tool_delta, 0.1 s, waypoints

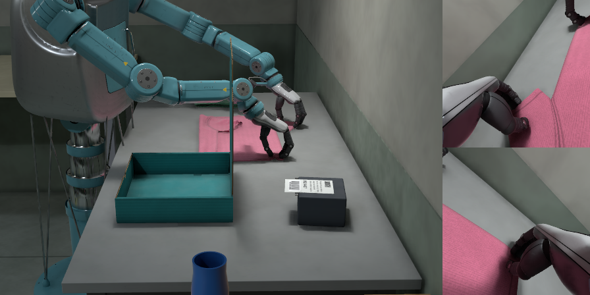R 158 666 1730, 3 100 -1, 98 -3 -17, 17, tips 16 33 122, 21 63 124, 4 67 124. L 228 665 2017, 3 100 -2, -89 4 46, 31, tips 15 -24 124, 21 -70 125, 4 -70 125. Base. Camera 681, 0 35 94, 100 1 0

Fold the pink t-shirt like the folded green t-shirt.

R500500500500500500485t501509497i499495499m500495499 L500501502501500499491t501492499i500505499m500502500 B500500500
